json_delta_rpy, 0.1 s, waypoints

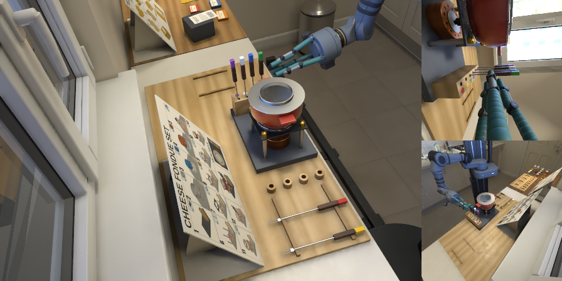R 516 -301 978, 85 49 -17, -19 59 78, 23. Base. Camera 487 617 1662, 20 -65 -73, -98 -16 -13

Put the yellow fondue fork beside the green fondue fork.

{"arm": {"position": {"x": -24.6, "y": 26.4, "z": 50.0}, "rotation": {"roll": -11.5, "pitch": -3.8, "yaw": 13.3}}, "base": {"forward": 0.0, "left": 0.1, "turn_left": 0.0}}
